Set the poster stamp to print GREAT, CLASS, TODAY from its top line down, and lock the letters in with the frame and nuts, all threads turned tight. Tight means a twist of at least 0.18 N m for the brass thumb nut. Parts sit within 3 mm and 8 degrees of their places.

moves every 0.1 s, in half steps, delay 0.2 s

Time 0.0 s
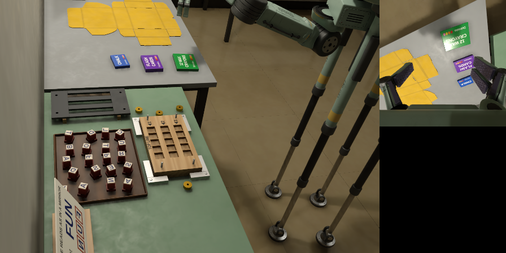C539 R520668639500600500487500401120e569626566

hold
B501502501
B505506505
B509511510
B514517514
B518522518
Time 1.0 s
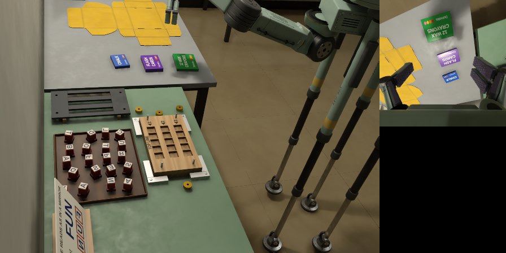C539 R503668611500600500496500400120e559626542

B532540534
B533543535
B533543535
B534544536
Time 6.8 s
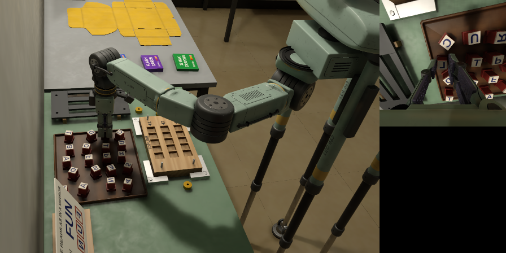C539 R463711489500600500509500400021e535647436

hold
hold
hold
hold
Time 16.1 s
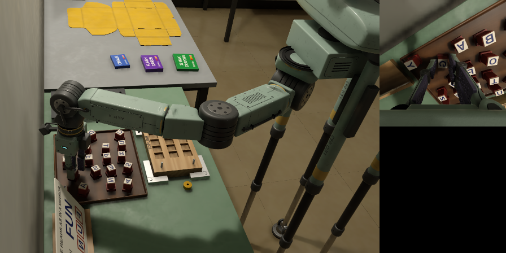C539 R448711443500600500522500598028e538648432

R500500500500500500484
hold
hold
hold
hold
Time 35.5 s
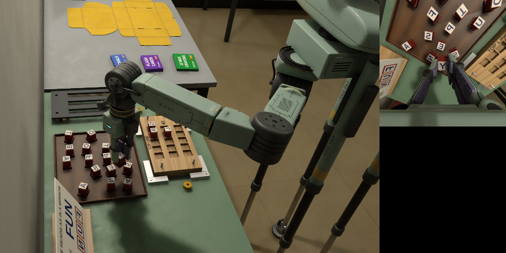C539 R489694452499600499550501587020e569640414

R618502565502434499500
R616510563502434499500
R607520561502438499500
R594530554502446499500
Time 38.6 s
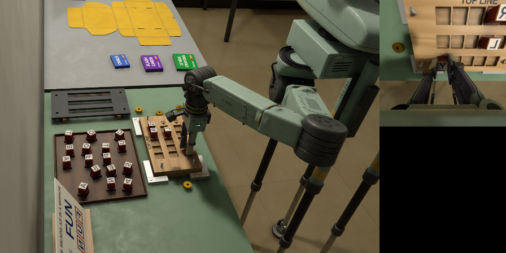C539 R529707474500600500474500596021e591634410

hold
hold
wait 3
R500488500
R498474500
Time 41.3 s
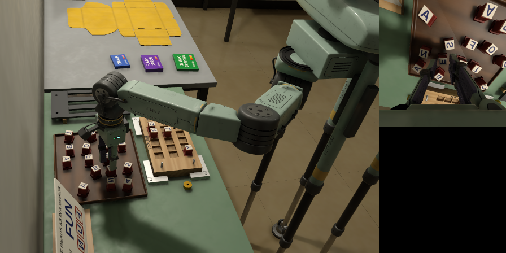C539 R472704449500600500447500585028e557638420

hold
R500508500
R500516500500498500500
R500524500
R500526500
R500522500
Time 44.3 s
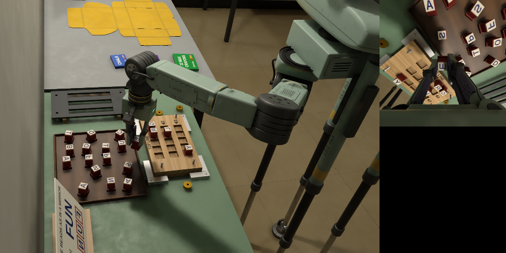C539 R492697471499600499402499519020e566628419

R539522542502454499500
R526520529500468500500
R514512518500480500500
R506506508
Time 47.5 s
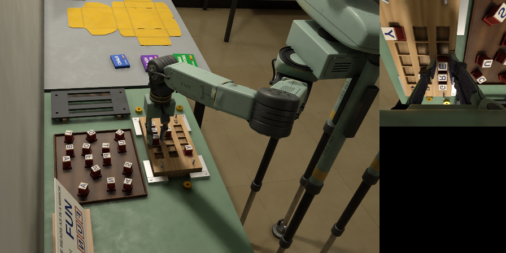C539 R503706483500600500404500473028e565625420

R493464496e502514492
R472476487e490532491
R450490478e478528499
R424498465500498500500
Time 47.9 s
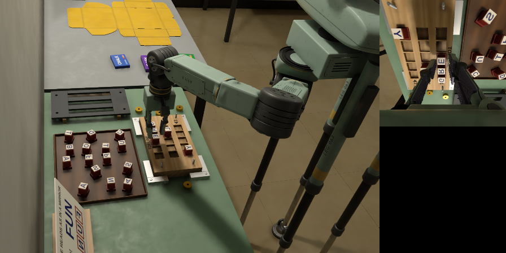C539 R500699482500600500404500473028e565627419

R407500457
R394500452500496500500
R390500451
R389500449500498502500
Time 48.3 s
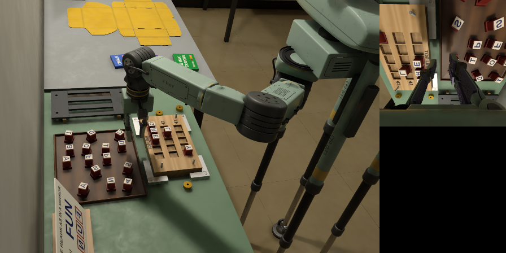C539 R479698471501600501404501471028e556631423

R387500448499498504500
R391504449498496501500
R394510452
R413520460
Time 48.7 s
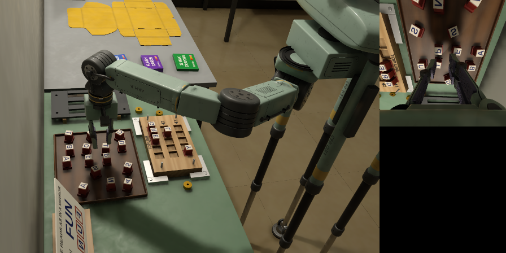C539 R457699461501600501405501469028e542636431

R430526467499498504500
R450522478
R468514486
R485506494
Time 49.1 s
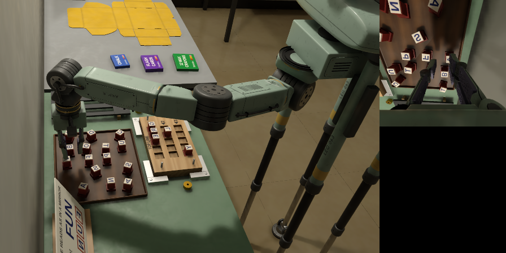C539 R441704454501600501405501468028e531642441

hold
hold
R500500500
hold
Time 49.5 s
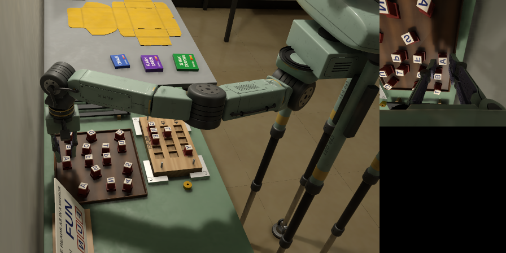C539 R440704453500600500405500468028e530643442

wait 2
R500508500
R500518500
R500526500
R500526500
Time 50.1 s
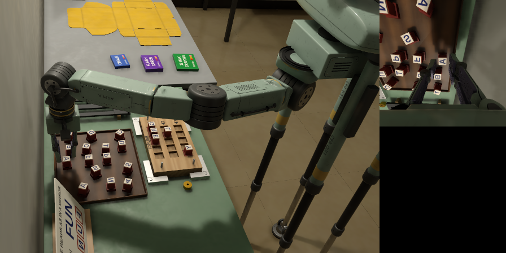C539 R440705453500600500405500468028e530643442

R500520500
R500514500
hold
R500502500
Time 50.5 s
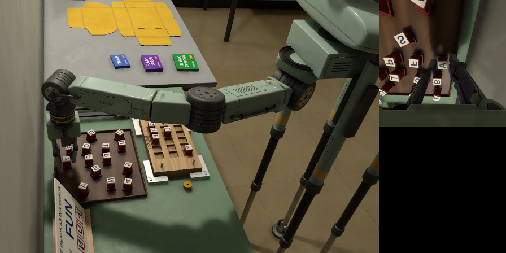C539 R440710453500600500405500468028e530646441

R500500500500500500484
hold
hold
hold
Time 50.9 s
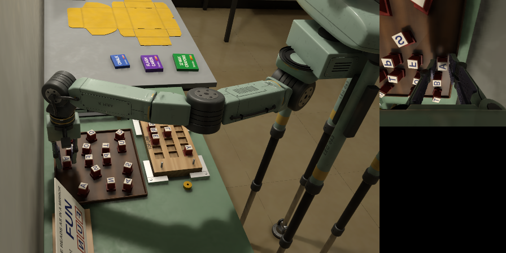C539 R440711453500600500405500468025e530646441

hold
hold
hold
hold
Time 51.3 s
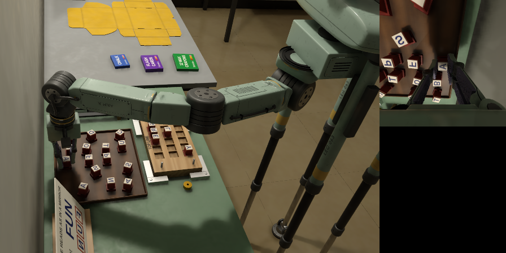C539 R440711453500600500405500468020e530646441

hold
hold
R500486500
R502470500500502500500
R514450503500514500500
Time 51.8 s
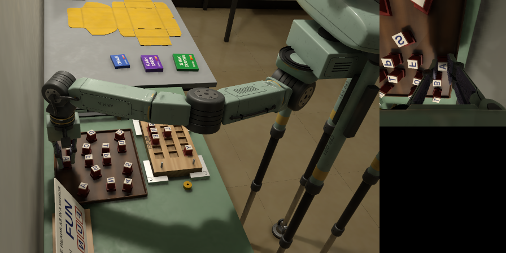C539 R440709453500600500405500468020e530645441

R527436509500528500500
R546436515500546500500
R561452521500562498500
R571472523500574498500e550486454
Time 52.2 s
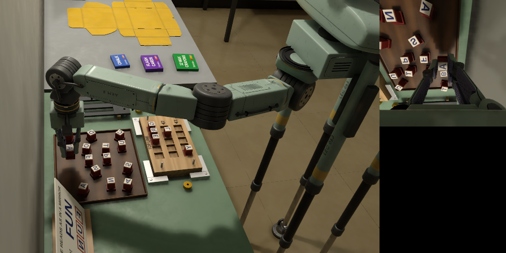C539 R448696456499600500400499495020e535638437

R574488524500580498500e550496454
R576498525500582498500e549498458
R578500527500584498500e549504460
R580500527500586498500
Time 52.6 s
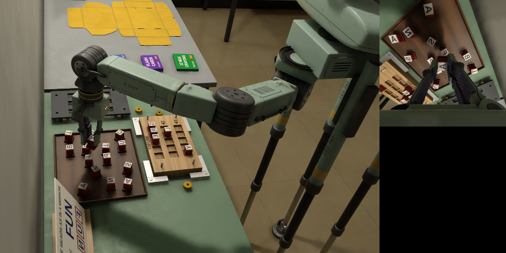C539 R464693461499600499414500551020e546635428

R580502526500586498500
R578502525500582498500
R580502527500584498500
R578500527500582498500
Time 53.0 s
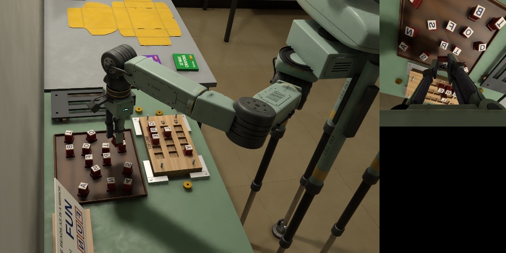C539 R481693467499600499461500592020e557636420

R578502525501584496500
R576502525501582496500
R578500527500582498500
R578500527500582498500
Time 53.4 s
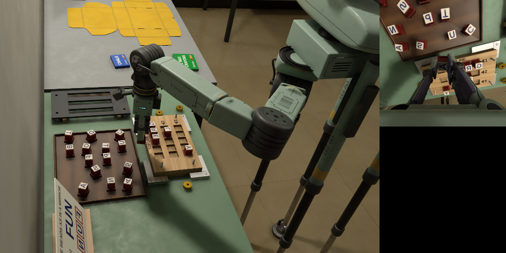C539 R496693472500600500515500599020e566639415

R578500527500584498500e531528483
R578502527500584498500
R576504527500582498500
R567514522500572498500
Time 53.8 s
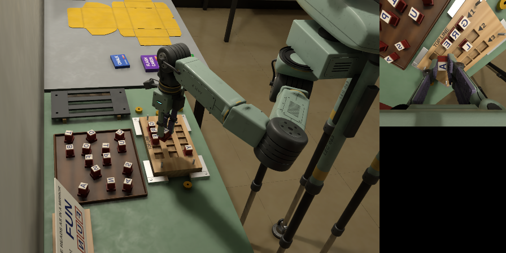C539 R515694479499600499575501566020e573643412

R557524520500560498500
R542532514500544498500
R527536509500530498500
R513528505500516498500
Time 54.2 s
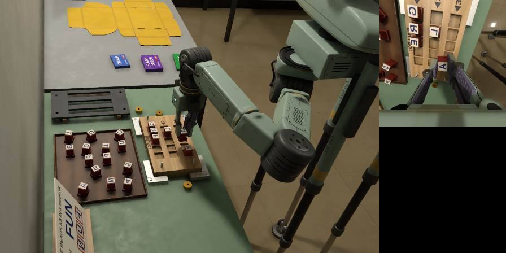C539 R526699482500600500595501531020e578649410

R503516503
R502508500
hold
hold
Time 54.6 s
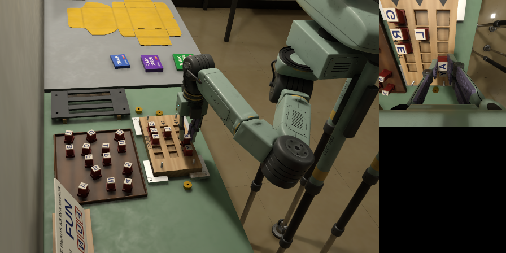C539 R527702483500600500596500526020e578652409

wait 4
R500502500
R500506500
R500510502
R500512500
R500512500
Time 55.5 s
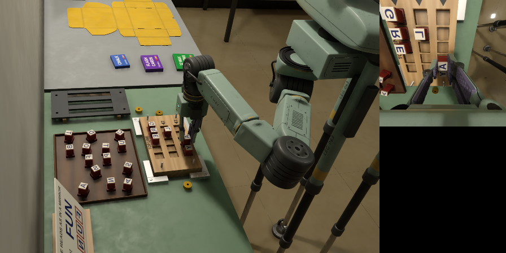C539 R527703483500600500596500527020e578652409

R500510500
R500510500
R500510500
R500506500
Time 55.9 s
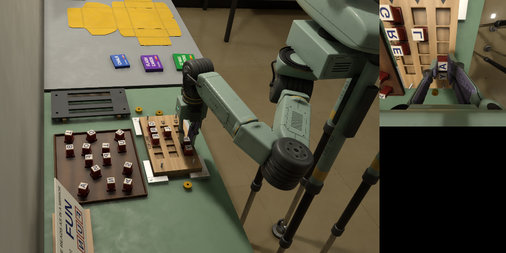C539 R527706483500600500596500527020e578654409

R500502500
hold
hold
R500500500500500500510
R500500500500500500508
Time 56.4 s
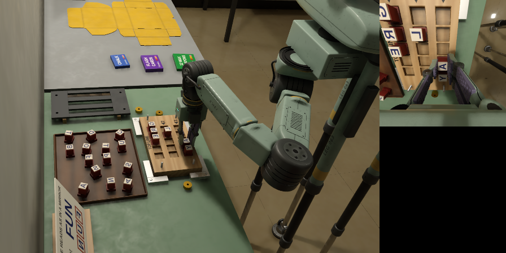C539 R527707483500600500596500527020e578654409

hold
hold
hold
hold
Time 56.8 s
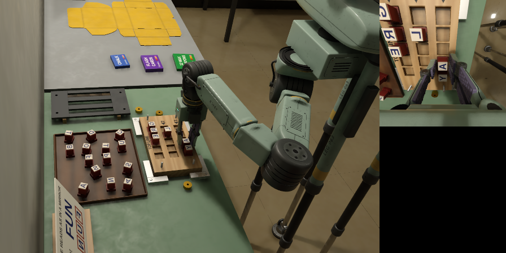C539 R527707483500600500596500527028e578654409

R500488500
R498474500
R495466495
R486464488500502500500
R465474475500506500500
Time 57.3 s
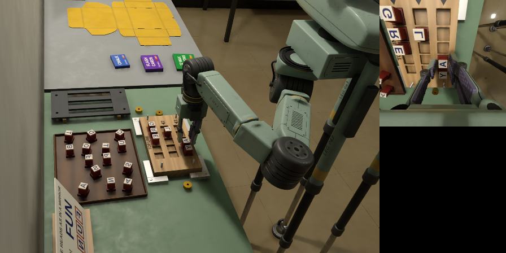C539 R526702482500600500596500527028e578652409

R444488460500510500500
R425498443500514500500e495486503
R410500431500518500500e488480505
R402500427500518500500e478490507
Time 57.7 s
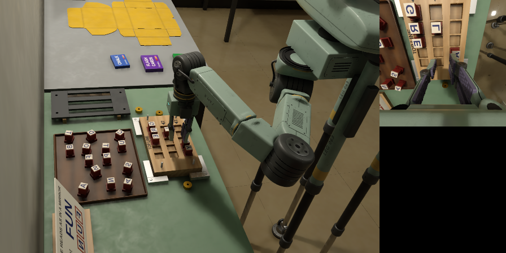C539 R513698472500600500598500518028e577649410

R399500424500518502500
R399500424500518502500
R399500424498518501500
R399500424498518501500
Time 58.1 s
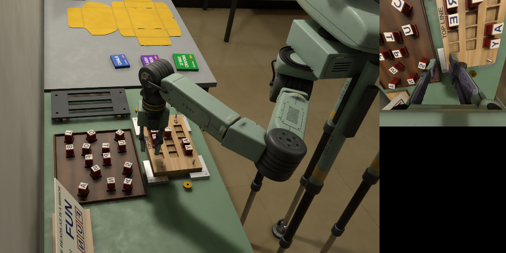C539 R491698455501600501600499504028e571648412

R401502425500518502500
R399506424499518504500
R404510430497516503500
R420520440498514501500
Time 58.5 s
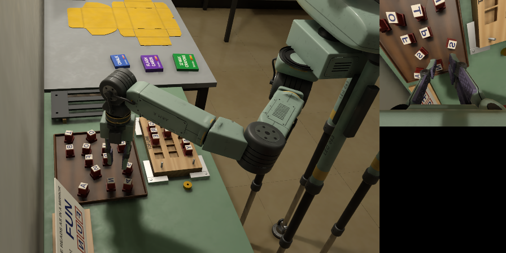C539 R473699441501600501600499493028e559649417

R436526452498512501500
R456522469
R472514481497504503500
R488508491
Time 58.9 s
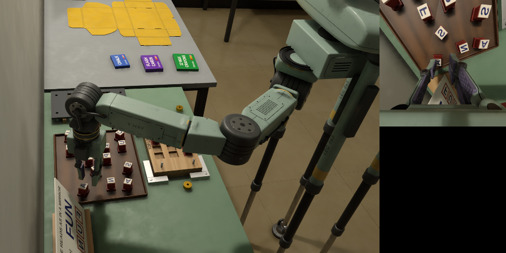C539 R458704430501600500599499484028e548650424

hold
R500500500500500500500
hold
hold
